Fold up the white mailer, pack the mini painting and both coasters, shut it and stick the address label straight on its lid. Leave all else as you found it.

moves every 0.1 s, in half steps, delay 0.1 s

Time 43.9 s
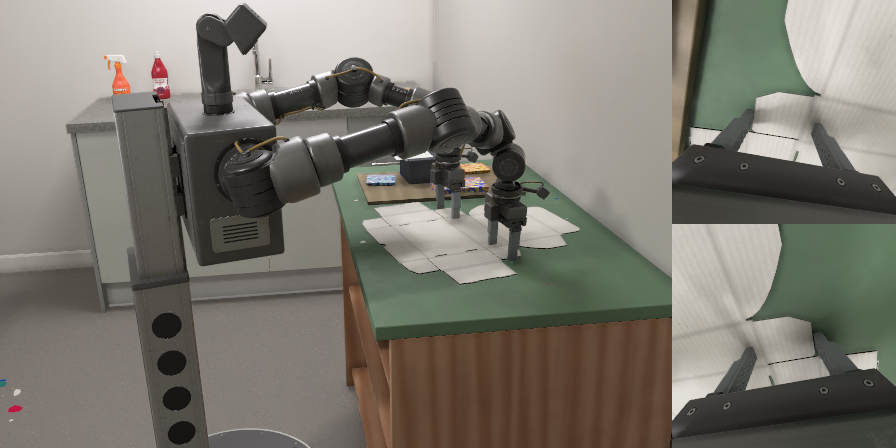C520 R593655629498600505529505405081e552566583 L573655697501600495530495405081e511566709

R500480500 L500480498
R498476502 L500476496
R498474504502500500489 L500474494498500500489
R498470504508500502500 L500470496492500498500
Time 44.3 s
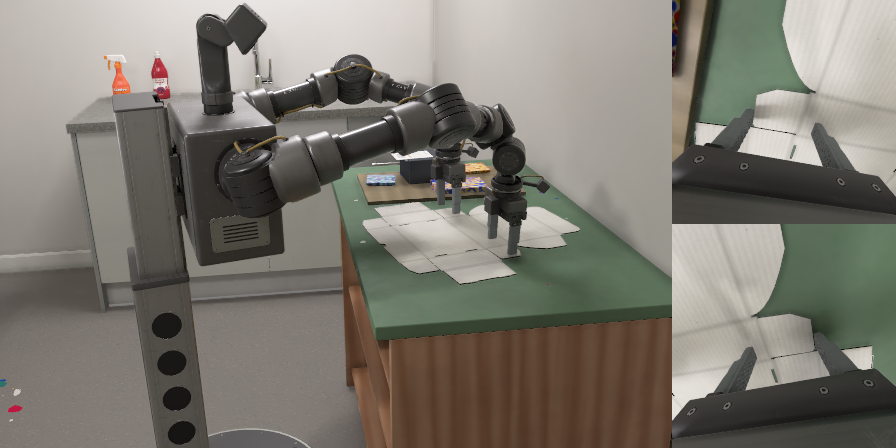C520 R593650630498600505530506405081e551563583 L573650696501600495530495405081e511564708

R500466502514500505474 L500466498484500495474
R500464504522500507500 L500464498478500493500
R498464508526500508473 L502464492474500492479
R493468514530500508500 L505466486472500492500
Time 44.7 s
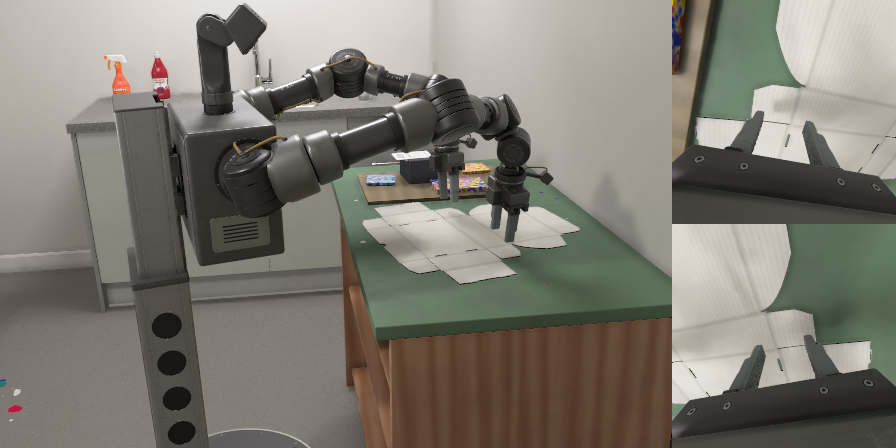C520 R593643631494598518529519406041e552560574 L573643695506598481529481406041e507561716

R493472520530500508491 L507472478472500492491
R492480526524500507500 L508480474476500493500
R490488531518500507493 L508488470480500493493
R488494539516500507500 L510496465482500495500
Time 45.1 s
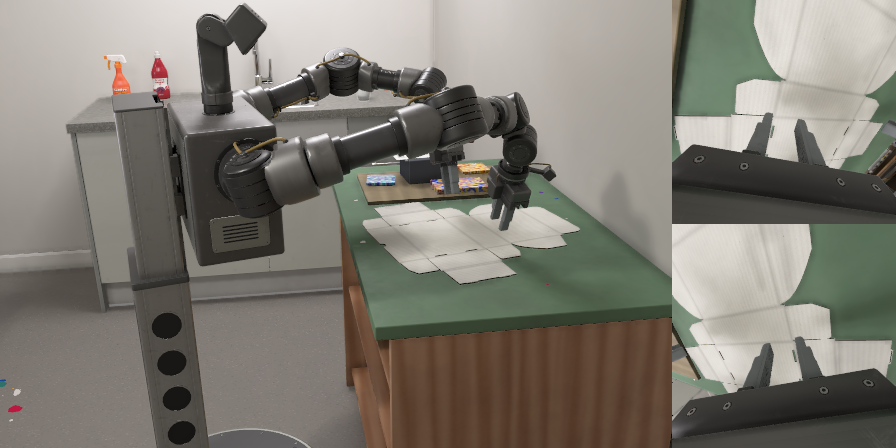C520 R591639636489593535528536411025e554562566 L575639690511593466527464411025e504562723

R487502543518500505500 L513502459482500495500
R485510547520500505500 L515510451482500495500
R485520549520500505500 L517518447482498495500
R483528553516500505500 L517530445484500495500
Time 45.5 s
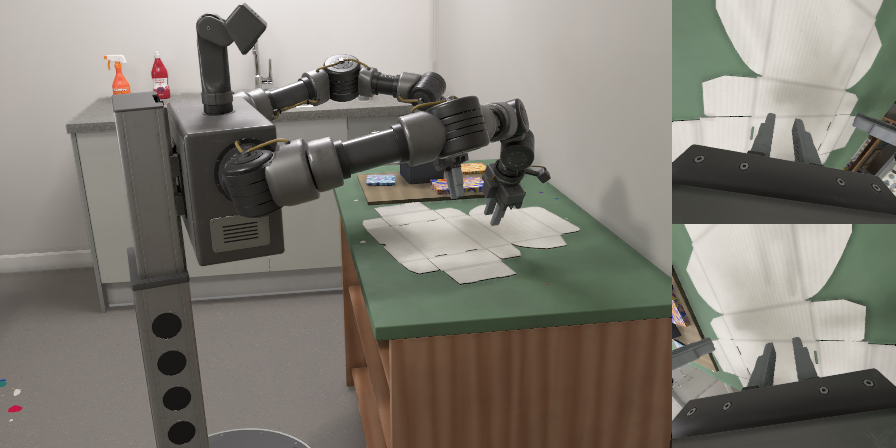C520 R589641645486588546526548416025e556568566 L577641681514588454526452416025e505568724

R485534551512500503500 L515534451488500495500
R485540543 L512540461492500498500
R490542527 L508542472
R495536516 L505536482
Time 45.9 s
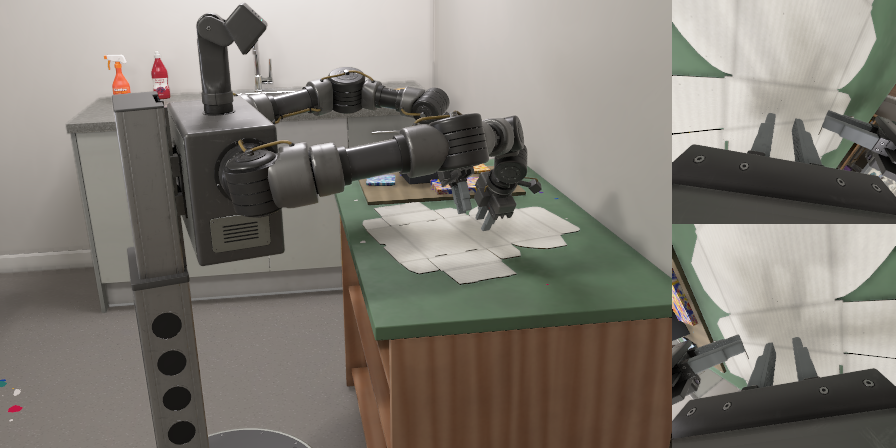C520 R586649654484585550525553419025e556575570 L580649672515585449526447419025e507575722

R500520504498500500505 L500520494502500500505
R505480484490500497500 L495482514512500503500
R508446468478500493510 L490446531522500505511
R513434451469500490500 L483432549532500508500
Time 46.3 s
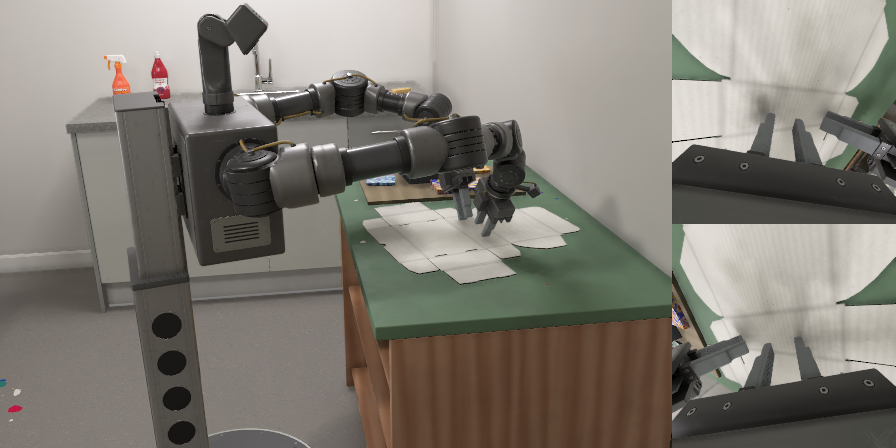C520 R587646651486588545526547416036e555571572 L580647674514588455526453416036e508571719

R516446439463500488506 L478446561535500512506
R518472437463500490500 L480472563537500512500
R516494439463500490508 L478494559539500512508
R490516437465500490500 L455516543537500512500
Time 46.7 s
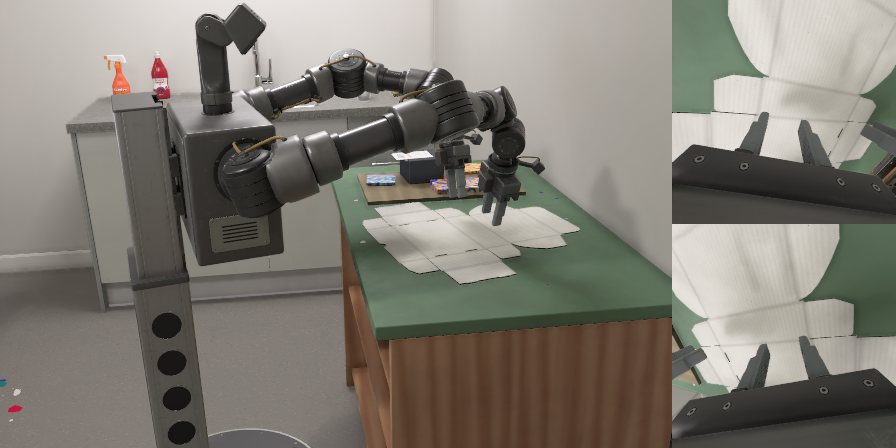C520 R590640639493598521529522407050e551560579 L575639686507598479529478407050e508560712

R458526435469500490518e495472482 L428526528529500510518
R424528435478500493500 L401530512520500507500e471478552
R406524438488500497518 L388524499510500503518
R398524440 L380526491504500502500
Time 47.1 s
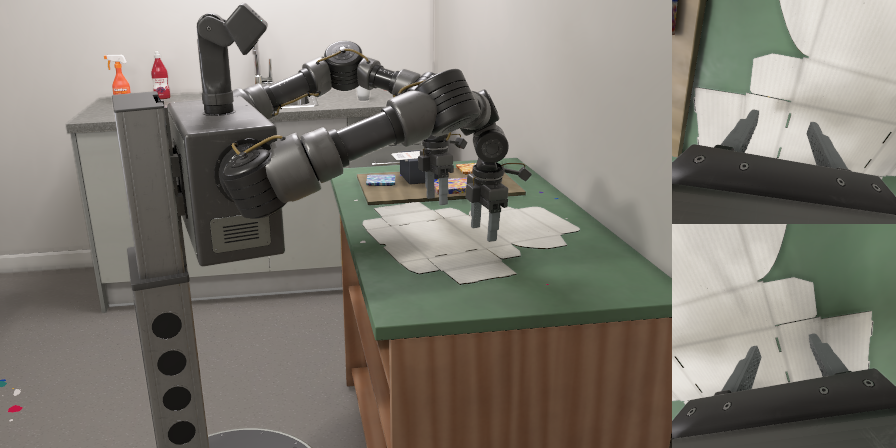C520 R577645626499600505529506405082e552555570 L558645690502600494530494405082e503556720

R395526441 L381524487
R393524449 L383524481
R393522453e501500448 L385522477
R404520462 L399520478e478500531
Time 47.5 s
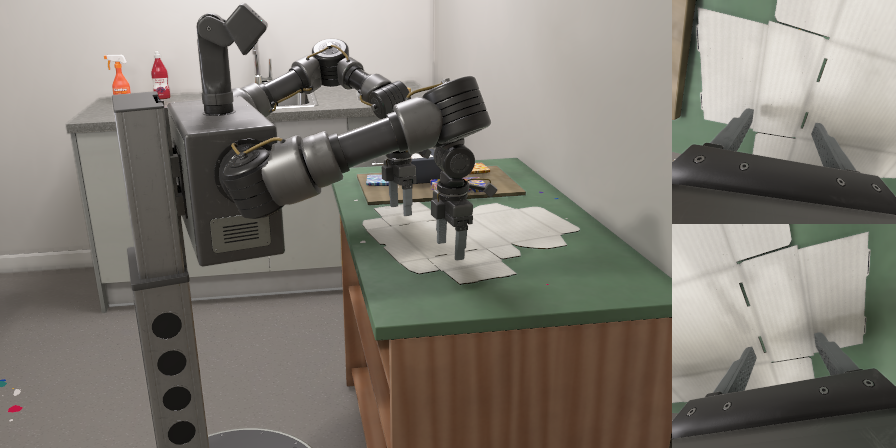C520 R556650616499600505529505405082e553556556 L534650686502600495530495405082e496557733

R422520467500500500497 L415522483500500502497e487504521
R447522479 L445522487
R472522492500500502500 L473522490
R488520501 L492518494
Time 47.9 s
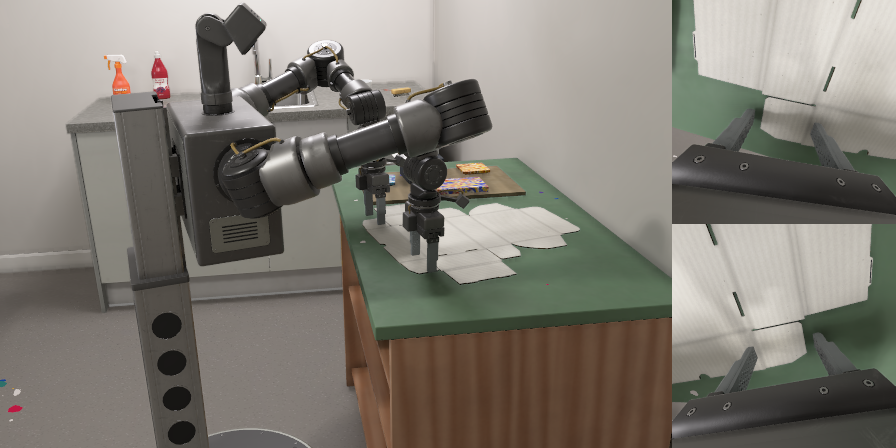C520 R544654611499600505529505405079e553557553 L522654684502600495530495405079e494558736

R496512504 L498514496
hold
R500502500
hold
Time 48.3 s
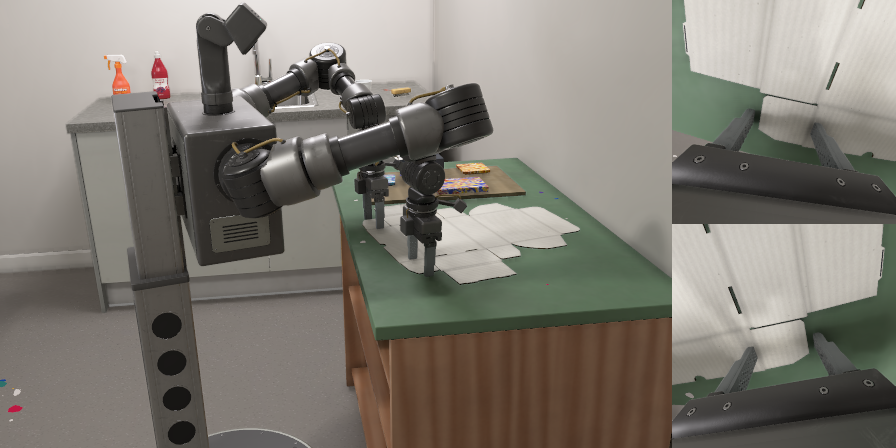C520 R544655611499600505530505405079e554558554 L522655683501600496530496405079e495559735

hold
R498502504 L500502494
R498502508 L503502490
R495502512 L503502486
R497500512 L503500488
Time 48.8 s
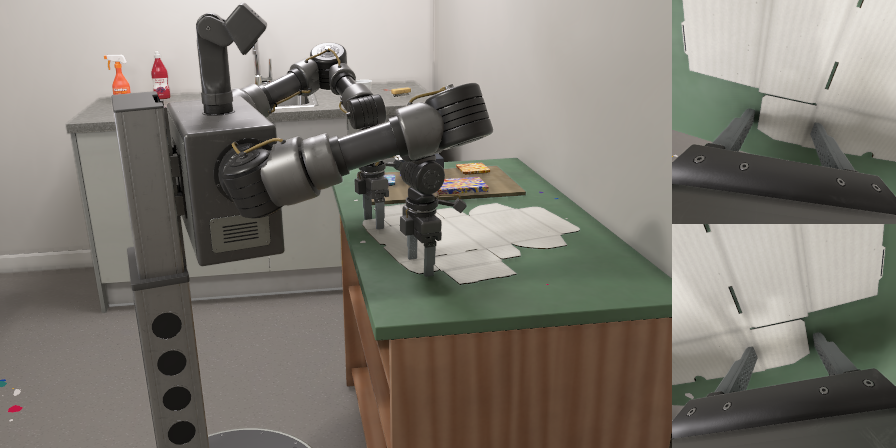C520 R544655612499600504530504405079e554558555 L522655682501600496530496405080e496559734

R497496510 L502498492
R500492504 L502492496
R500486502 L502484496
R498480502 L500478496
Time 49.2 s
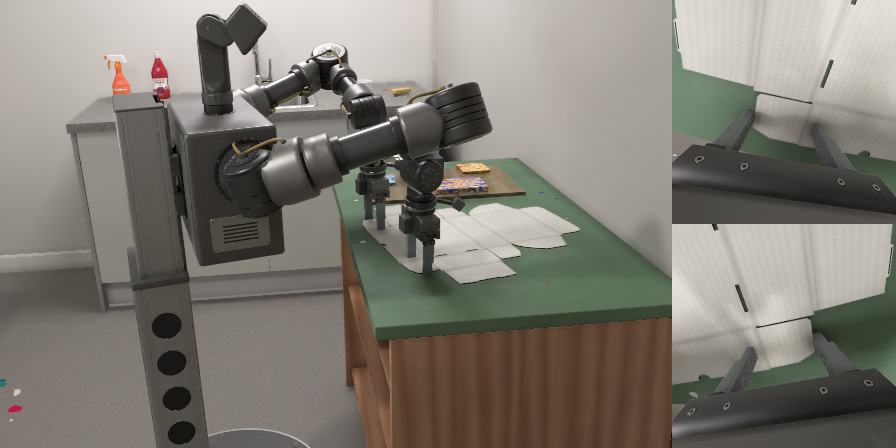C520 R543654613498600505529505405079e553557556 L522654681501600495530495405079e496558734

R498476504 L500476494
R498474506502500500491 L502476494498500498490
R498470506508500502500 L502472494492500498500
R498466506516500505475 L502466494484500495478
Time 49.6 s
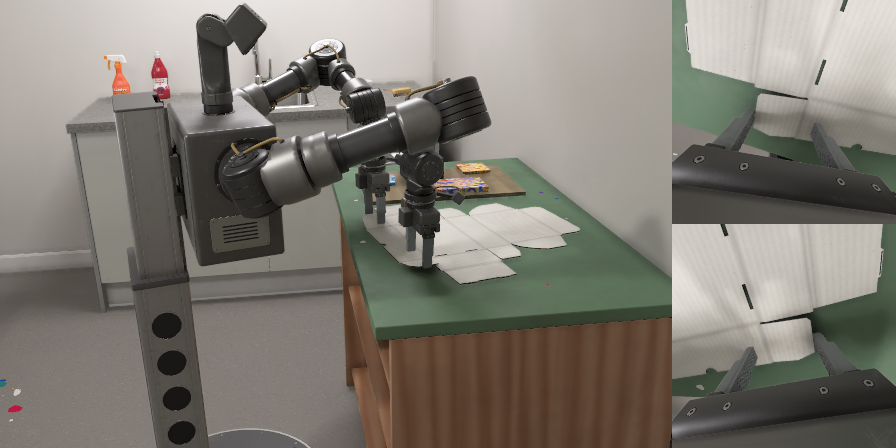C520 R543650614498600505529505405080e552554554 L522650681502600495530495405071e494555734

R498462508524500507500 L503462490476500493500
R495464520529498510476 L505464482469502490482
R493472524531498510500 L507472480469500490500
R490478535533498510489 L510478471469500490489e465518542
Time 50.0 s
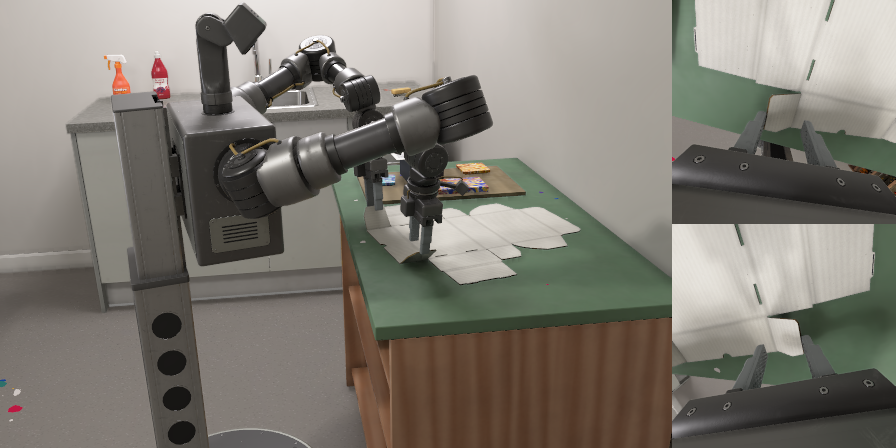C520 R543641614494598519529520406041e551554541 L522641680507598480529479407040e485555744

R490488533527500510500 L510486467472500492500e478518525
R490500533522500507493 L512496465478500495493
R488508539520500507500 L512504461480500497500
R487514547520500507500 L515514455480500497500
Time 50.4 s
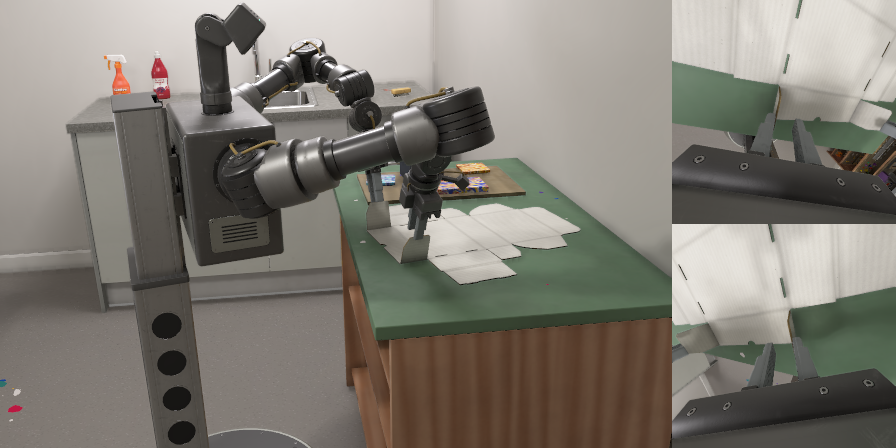C520 R541637620490593536528537411025e551558536 L524637674512593465528463411025e482558748

R485524551519500509500e511536511 L517524449478500495500
R485536553518500507500e515544517 L517536447480500495500
R485546551514500507500e516548529 L517548449484500497500
R487542553512500505500 L519546449488500497500
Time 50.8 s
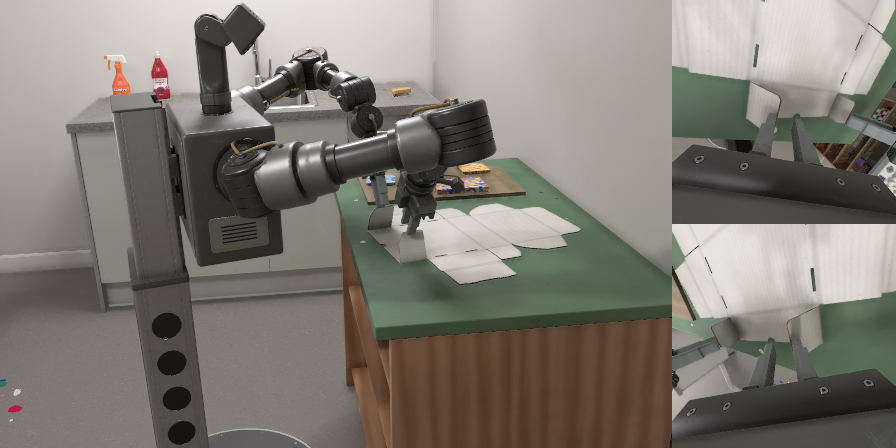C520 R538641630485587547526549417025e554566539 L527641664515587453526451417025e486567747

R487540541 L515540459
R488542529 L506542468
R493534516 L503534484
R498520504500500498505 L500520496500500500505
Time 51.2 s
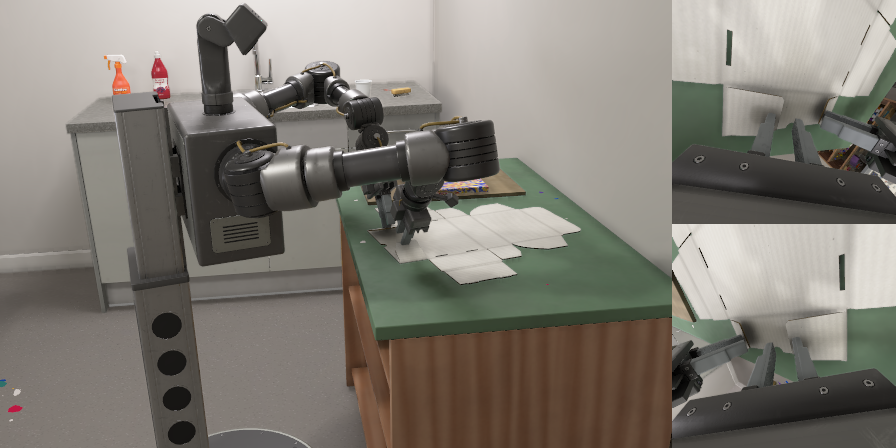C520 R535649638484585550525553419025e556573545 L530649656515585450526448419025e492573744

R505482486490500495500 L497482514510500503500
R510454469478500493511 L490454533522500507509
R515438453469500490500 L485438551532500508500e493404476
R516448439465500490506 L478448561535500510506e494406468
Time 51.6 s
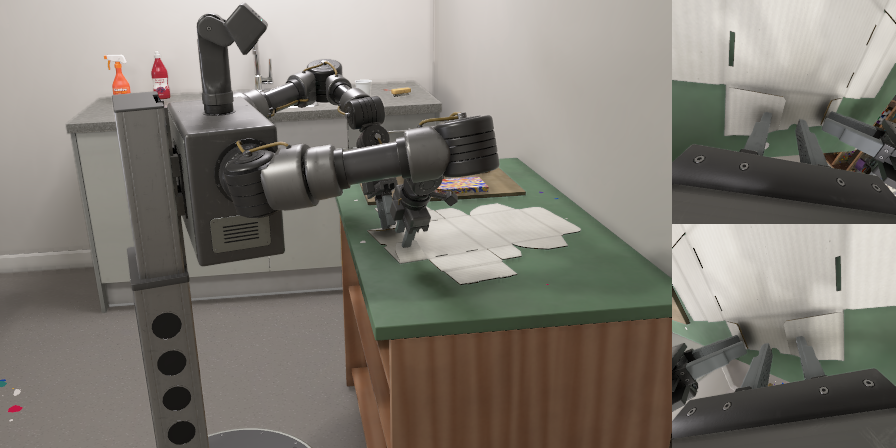C520 R537645635487590542527544414036e554562547 L529645660513590458527456414036e491563741

R518468435461500490500 L478470563539500512500
R524492441461500488500 L482494557541500513497
R549514459463500488500 L487518545546500507500
R575524481465500490496e492480572 L490530533548498499493
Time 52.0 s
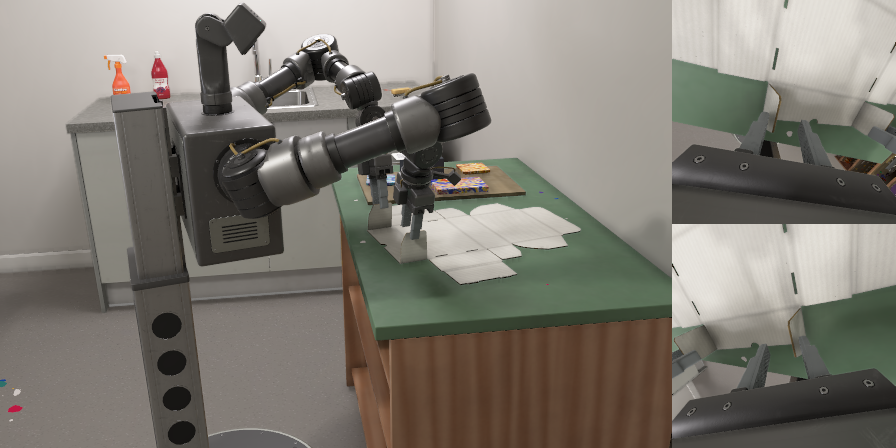C520 R541640623495598518529519406042e551551554 L525640672506598483529482406041e493550732

R596520506472500492500e493490582 L491522517537498488500
R607510527480500493497 L492508505521498477496
R614504537 L492500504512500473500
R616504541496500498494 L492500502508500470496
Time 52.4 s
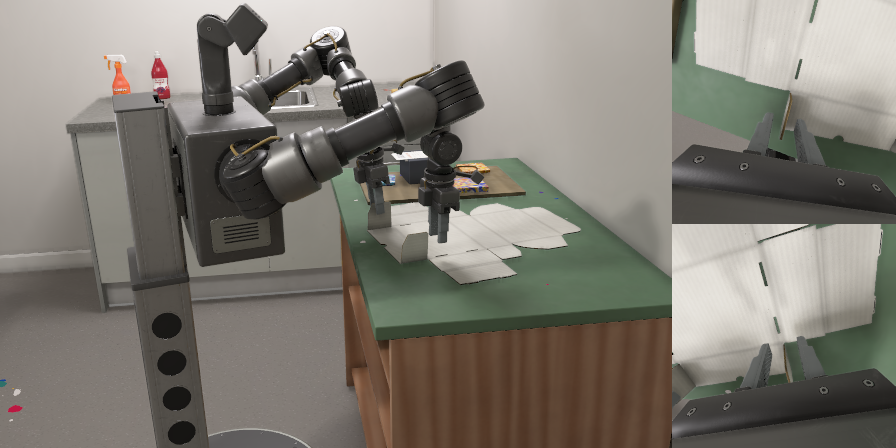C520 R561643624499600501530501405036e550551569 L523644675516599505530500405031e498547723

R618506537 L494500500508500470500
R616510537500500498497 L496500498510500473497
R610516535500500498500 L496500498509500477500e515480449
R600522532500500498497 L496500498507500480500e513476449
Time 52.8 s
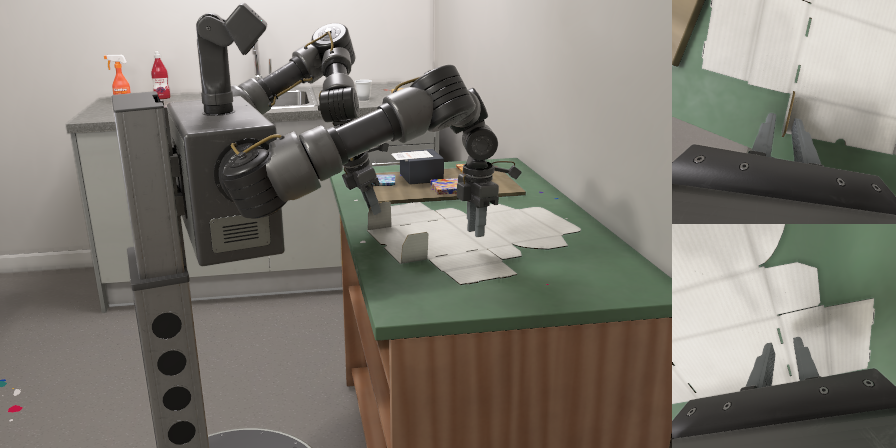C520 R584645632499600500530500404027e548558586 L522643675535593511530500405024e500544715

R581518525 L496500500503500486500
R557510518 L496500500502500492500
R529504510 L498500500
R510500505e495516516
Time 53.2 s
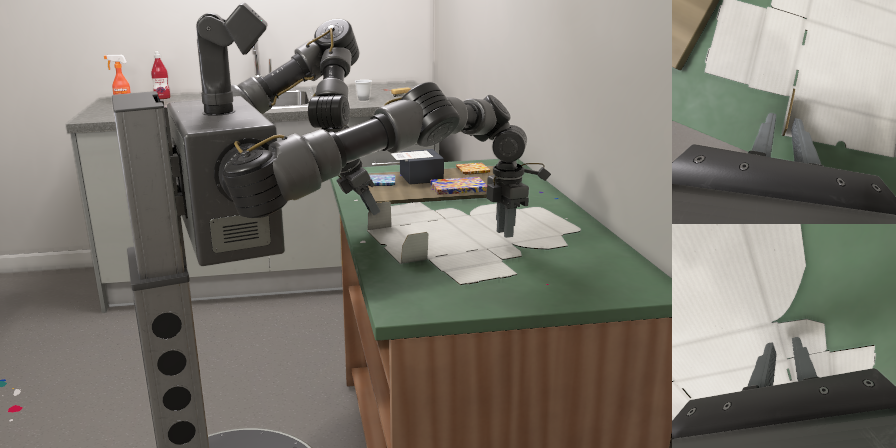C520 R598647637499600500529500404024e544568601 L521644675543589513530500405024e502542709

Re500508504
hold
hold
hold
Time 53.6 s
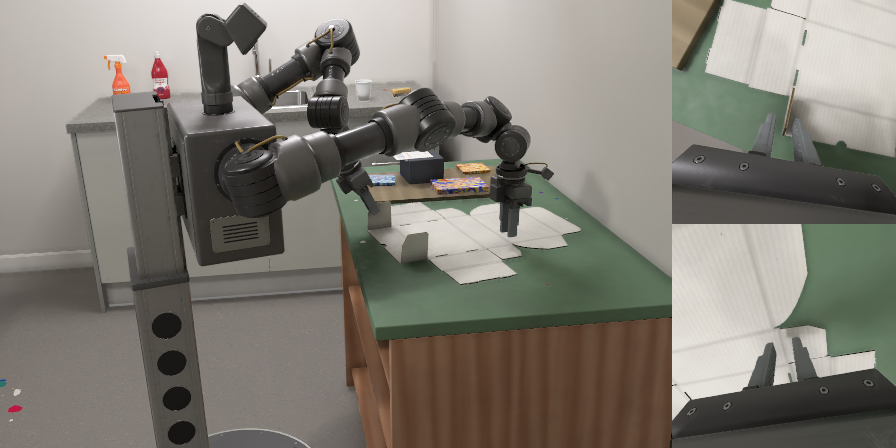C520 R599647637500600500530500404024e544569602 L521643675543589514530500405024e502542710

R500500500500500500476 L500500500500500500476
hold
hold
hold
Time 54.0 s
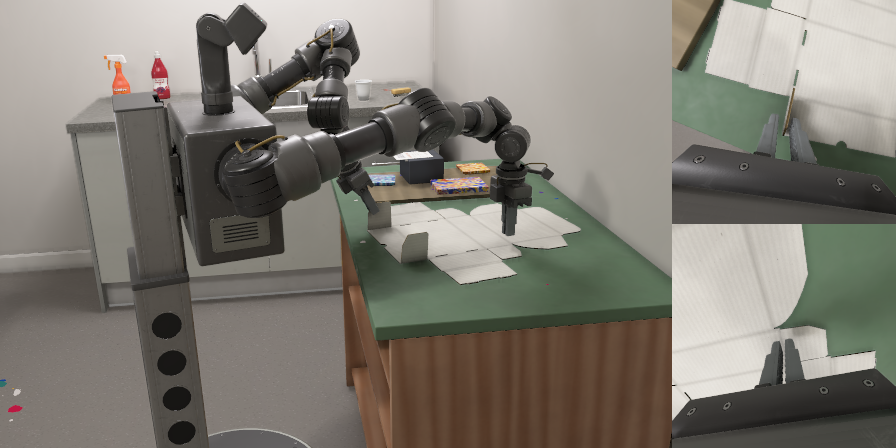C520 R599647637500600500530500404000e544569602 L522643675543589514530500405004e502542710

L498500500
hold
R500498498502500496500 L504498498498500504500
R500494496505500488500 L512496497495500512500
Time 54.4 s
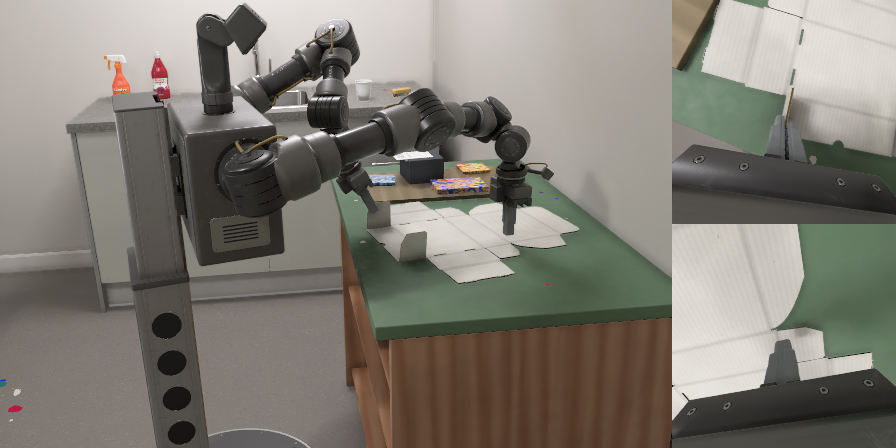C520 R599648637501600500530500404000e545569601 L522643674543589513530500404002e501542710

R502490492507500476500 L522492495493500522500
R502486494510500469500 L528490494492500530500
R504482492512500463500 L537490492490500533500
R507480490512500461500 L541490492488500535500
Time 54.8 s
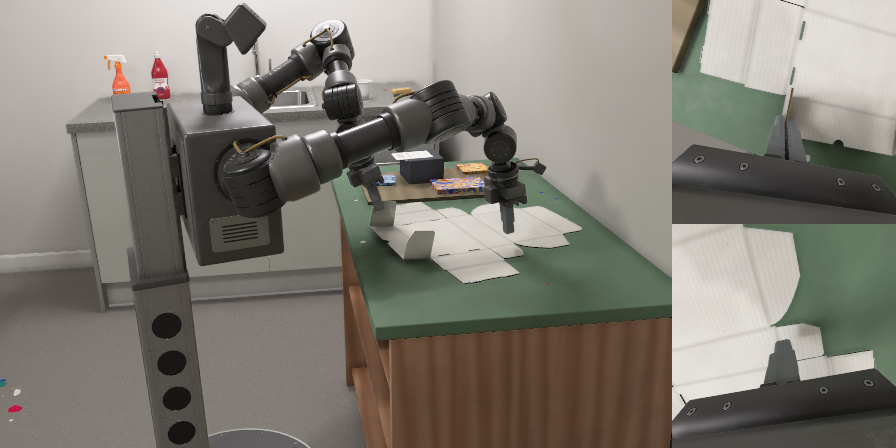C520 R599645635521598506529500404000e551561582 L527641674525596509530501405002e498544719

R507482486513500459500 L544492495486500537500e502512508
R505486486513500459500 L546492495486502539500
R503490486515500457500 L546494497488502539500
R503490486515500457500 L546498497488502539500
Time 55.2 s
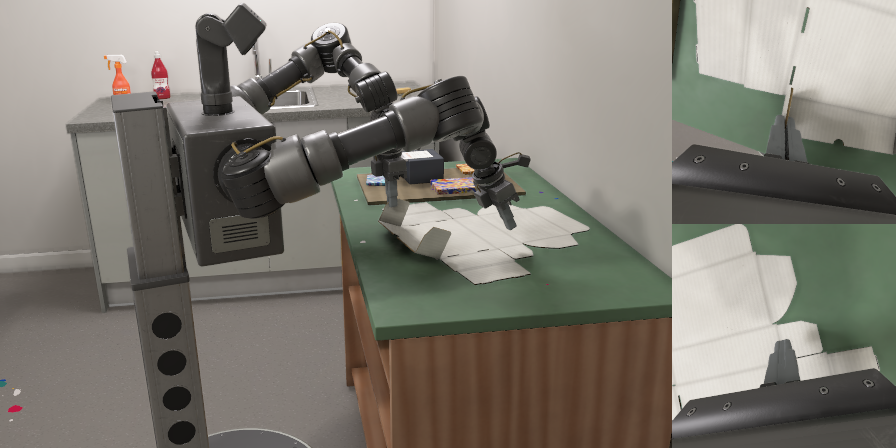C520 R600641632552584516529500404000e553558568 L537639673495600499530500404002e500546717

R501492484513500459500 L540500498488500537500
R497492486510500463500 L536502500488500533500
R495496492508500472500 L526502502490500525500
R498498498505500486500
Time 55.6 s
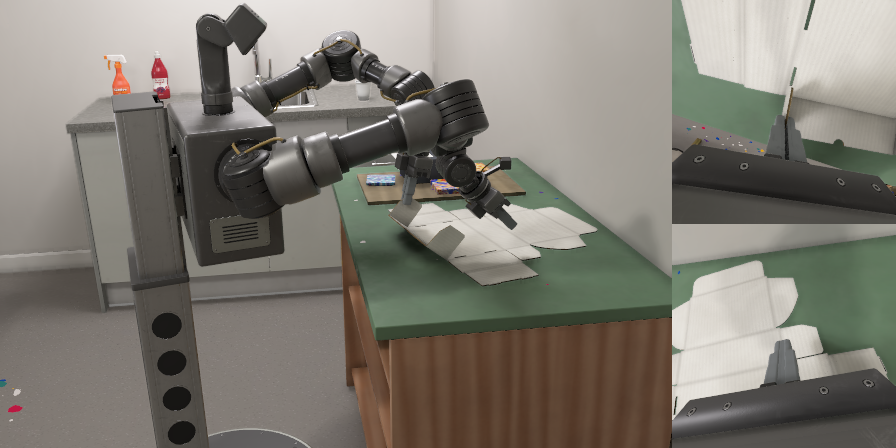C520 R599640630568570521529500404000e554559563 L543638673475597492530500405002e507550707

L504504500
hold
R500500500
L500504500500502502505
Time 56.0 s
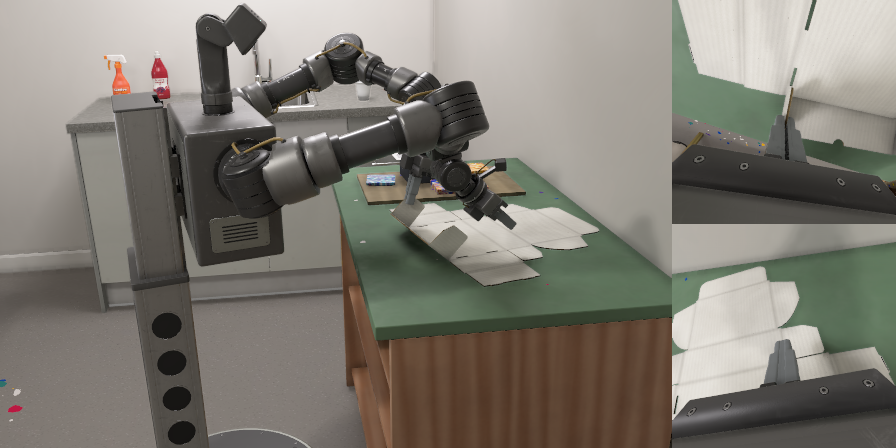C520 R599640630570568521529500404000e554559563 L543638673474596492530500405002e507551706

R502504500 L502508500
R502508500 L506514500500500500500
R498508500 L516518505502500494500
R496508498 L526522508503500486500
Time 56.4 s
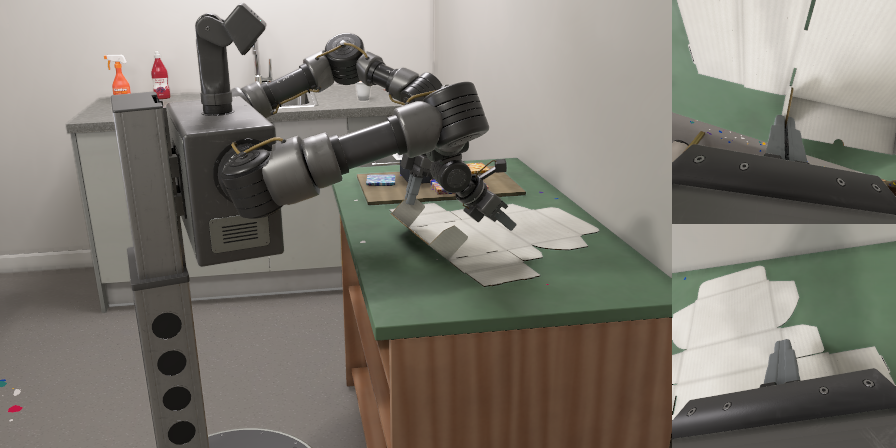C520 R599640630570568521529500404000e554560563 L544639673474596492529500404003e508551704

R494508498 L535526512505500480500
R492510498498500504500 L539532512507500476505
R486510497497500510500 L541536513508500474500
R480510495495500514500 L535540512508500474500
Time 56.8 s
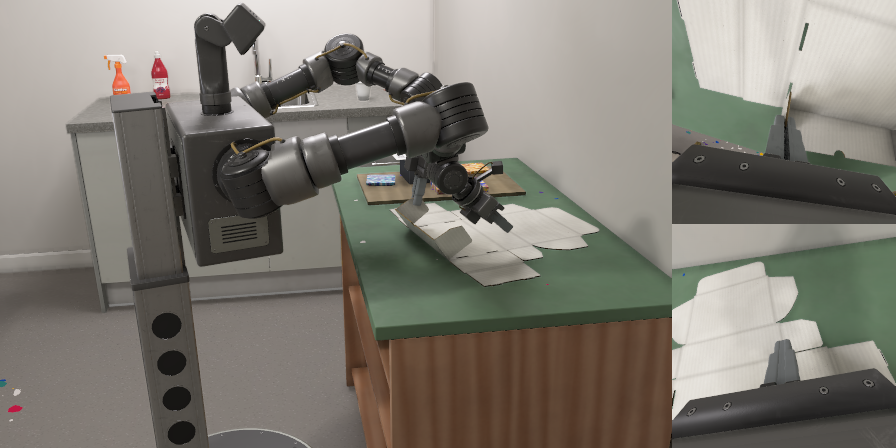C520 R596642629568570521529500404000e554560563 L550641674484599496529501404003e508552705

R476510493495500516500e496486500 L531542510506500474500
R474512492495500518500 L528544508508500472500
R476512493495500520500 L524544507508500472500
R476514493493500520500 L520544505508500472500
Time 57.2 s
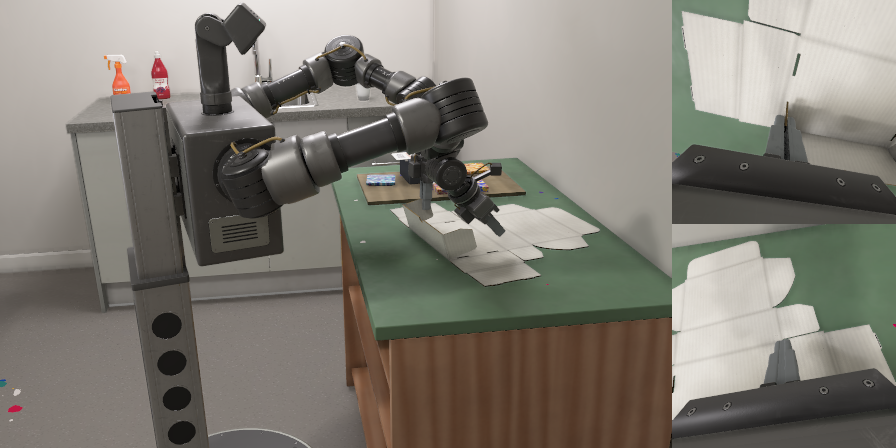C520 R591644627559578518529500404000e553558562 L556645676501600501529500404003e507553709

R480514493493500520500 L512538505507500476500
R482514495495500520500 L506534502505500478500
R490508497
L498524500502500494500
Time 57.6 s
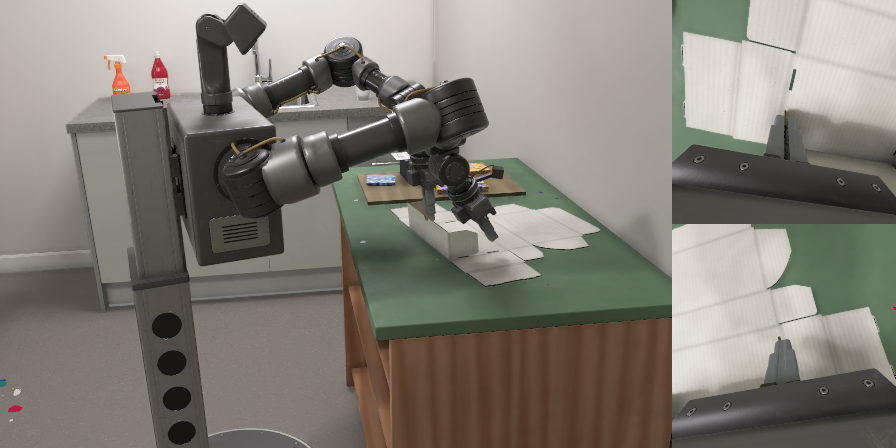C520 R587646626550585515529501404000e553558562 L558647677514599504530500404003e506554712

hold
hold
hold
hold
hold
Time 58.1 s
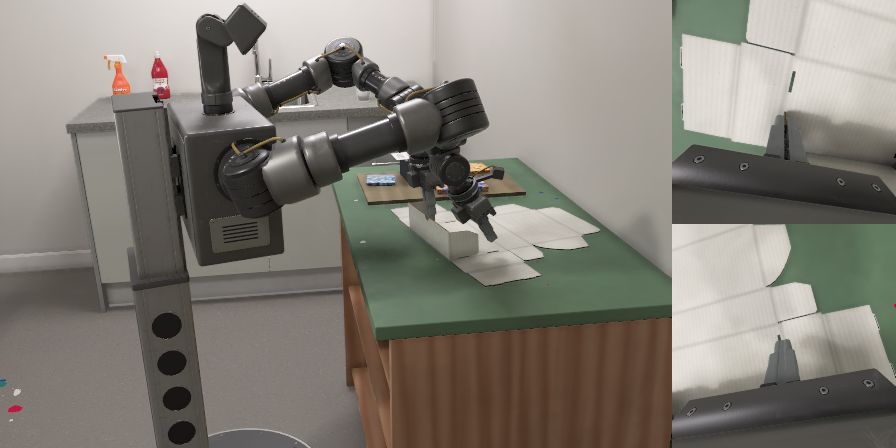C520 R587646626550585516529501404000e553558562 L559648677515599504529500404002e506554712

hold
R500500502
hold
R502500502498500502500
hold
R500500500500500500500
R504512502500498500500 L492520500500498500500
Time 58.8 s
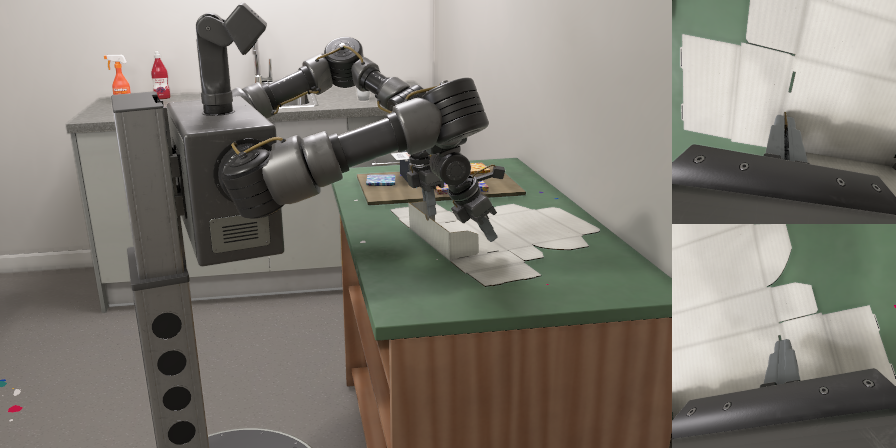C520 R587646627549586515529500404000e553557562 L559648677515599504529500404002e506554712

R511530509500498502500 L496524502
R515542511500498504500 L496528504500498500500
R514538507500498502500 L496530504
R508530502 L494530502
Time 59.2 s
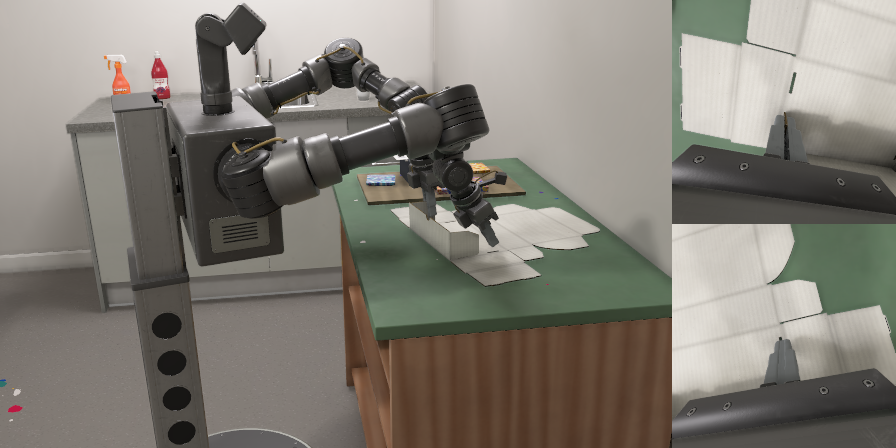C520 R589652628547587515530500405000e555563564 L559649677514599504531499405003e507555712

R504524502 L492526500
R504524500 L492526500
hold
hold
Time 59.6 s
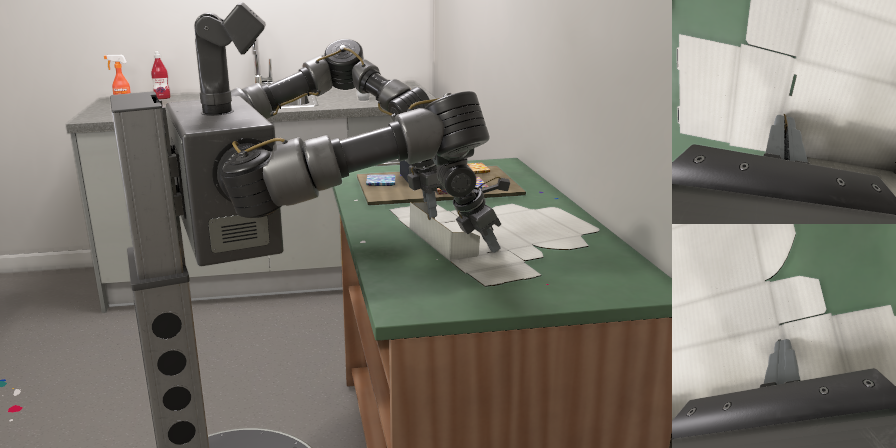C520 R590654628546588516531501405000e555564564 L559649678515599504531499405003e507555712

hold
hold
R504502500500500496500 L492516500500500502522
R502488500498500498516 L494506500500500502526
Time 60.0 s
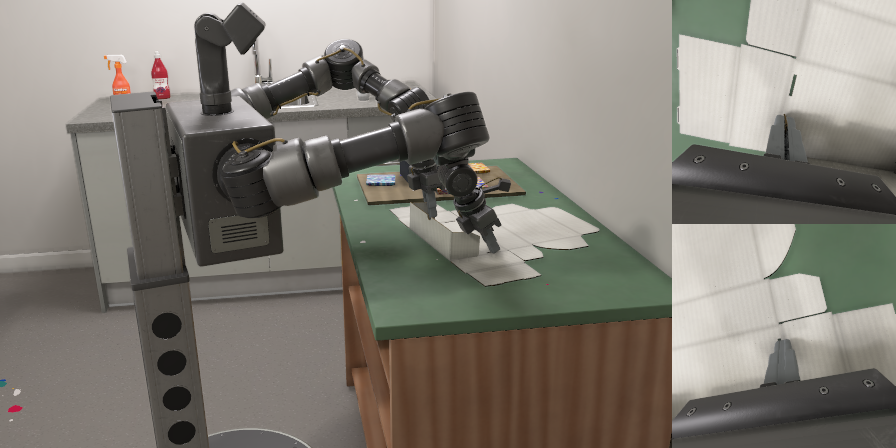C520 R589654628544588515531501405000e555564564 L559650677515599505531500405005e507555712

R508474500496500506500 L502494502500500502500
R512464501493500518534 L516474507500498502521
R522464497492500526500 L529470514498498506500
R530470496490500529540 L543474523497500510518
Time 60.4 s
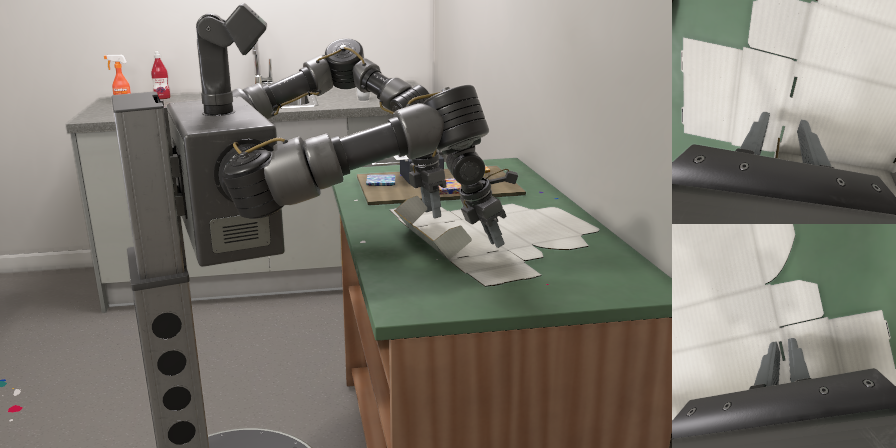C520 R592648628534593511531500405028e554560566 L561647679513599504532500405041e507554711

R539480492490500533500 L556484538497500512500
R541488490490500533530 L563492548497500512519
R541500484490500529500 L565502556497500512500
R541510482490500527512 L563508556495500510507
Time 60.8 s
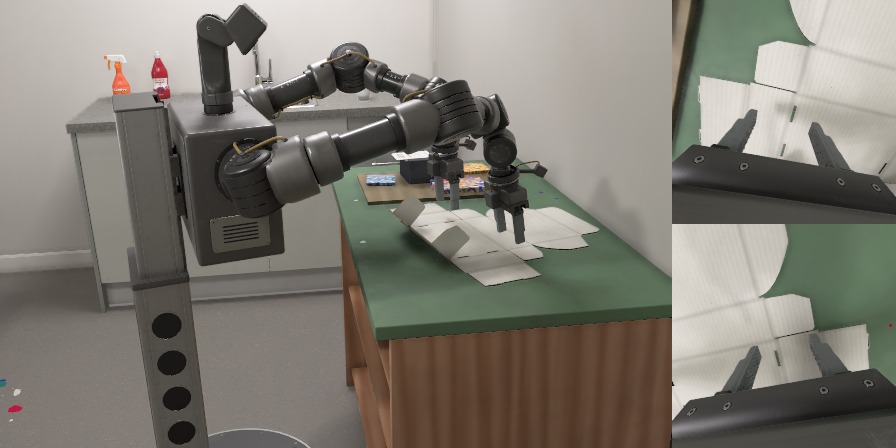C520 R601645625510599503532500405079e552561577 L575645689503600501531500405079e511558701

R537516484497500524500 L553518547492500505500
R531518488505500520500 L544524541490500501500
R520520493 L526526528492500498500
R510520499 L511522511
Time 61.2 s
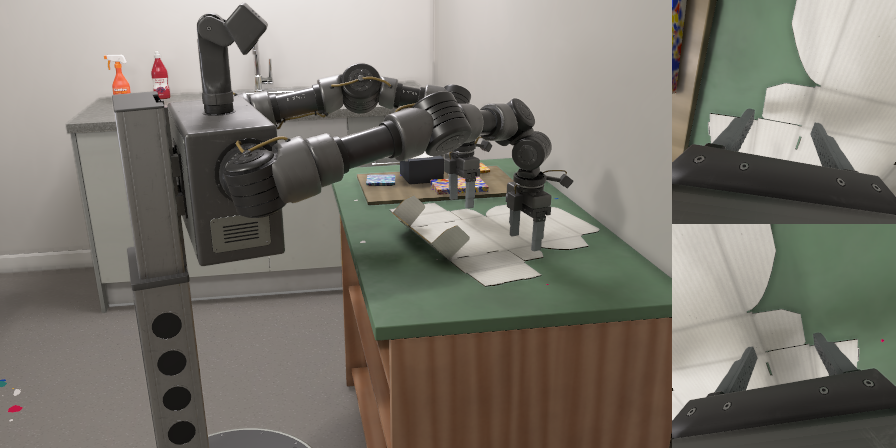C520 R606649623498600505531505405080e550571591 L582649696501600495531495405080e515570693

R502516500 L504514502
hold
hold
R502500500
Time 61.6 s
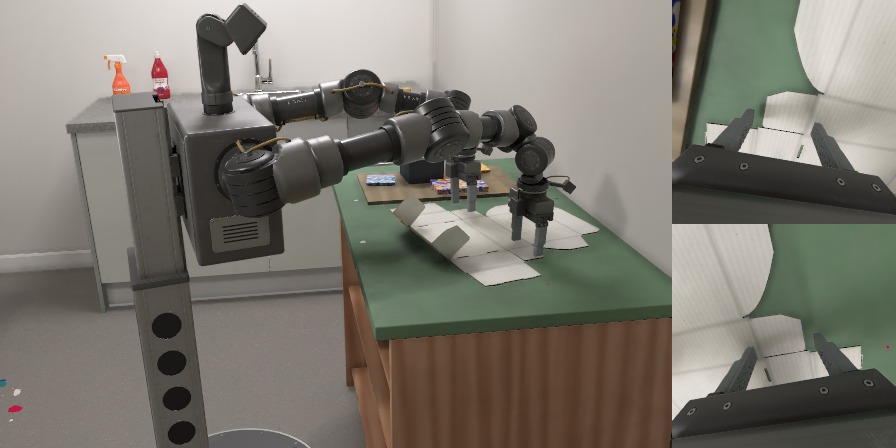C520 R606651623498600505531505405080e550573591 L582651696502600495531495405080e516572694

hold
hold
R498512504 L500510496
R498524508 L500522492
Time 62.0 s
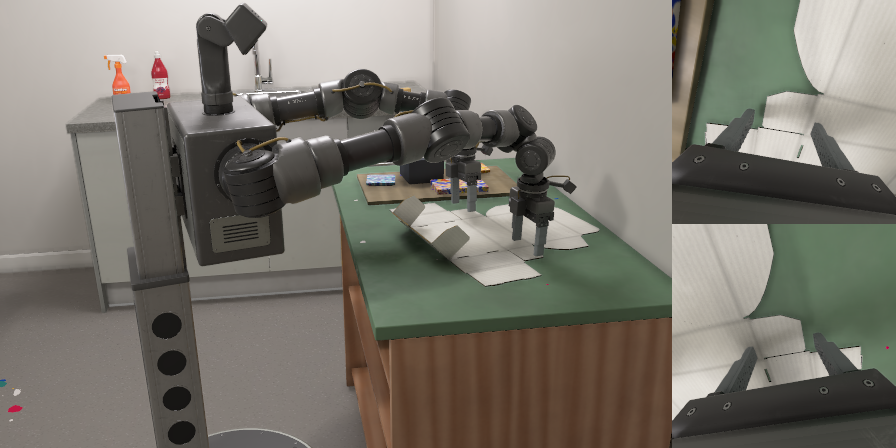C520 R607651623499600505531505405080e550573592 L582651696502600495531495405080e516572694

R498528508 L500528492
R500522506 L500522496
L500512498
L498504498
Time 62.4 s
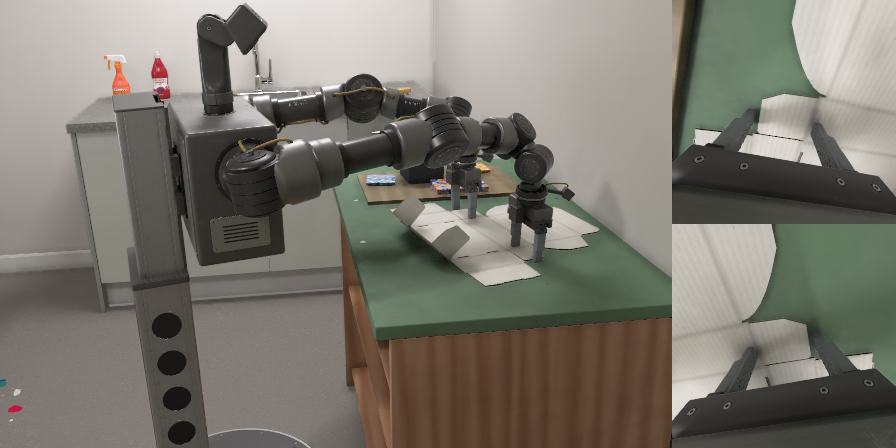C520 R606655625499600504531505405080e550576593 L583655695502600495531495405080e516574693

R498504500
R498504500502500502500
hold
L500504498498498502500
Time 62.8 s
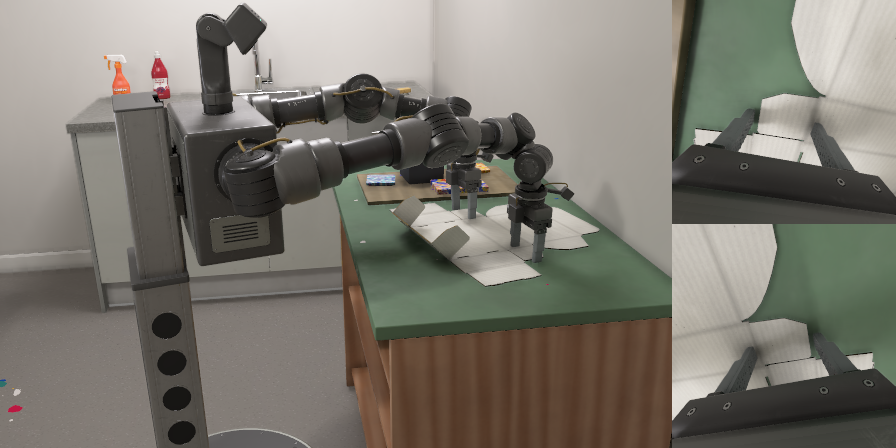C520 R606655625499600505532505405079e550576593 L583655695502600496531495405080e516574693

hold
hold
hold
R498504506 L500504494
R495502510 L503502490
